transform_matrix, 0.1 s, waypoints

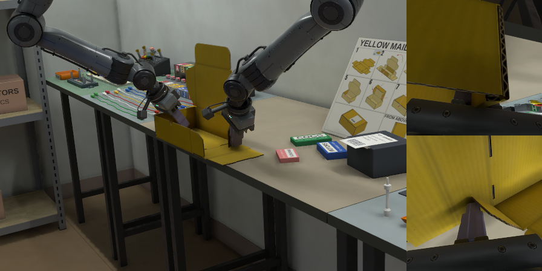R 269 -54 843, 31 39 -87, 25 85 47, 0. L 327 218 847, 55 -15 -82, 28 96 1, 13. Base. Camera -969 -1135 1327, 69 67 -27, 68 -73 -7
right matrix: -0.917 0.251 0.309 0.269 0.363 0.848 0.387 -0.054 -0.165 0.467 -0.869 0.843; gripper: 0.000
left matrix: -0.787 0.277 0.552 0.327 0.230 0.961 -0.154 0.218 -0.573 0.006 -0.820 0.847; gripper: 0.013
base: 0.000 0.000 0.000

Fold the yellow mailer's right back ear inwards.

right matrix: -0.931 0.270 0.248 0.263 0.333 0.905 0.265 -0.018 -0.153 0.329 -0.932 0.843
left matrix: -0.781 0.271 0.562 0.326 0.221 0.963 -0.156 0.215 -0.584 0.003 -0.812 0.845; gripper: 0.004
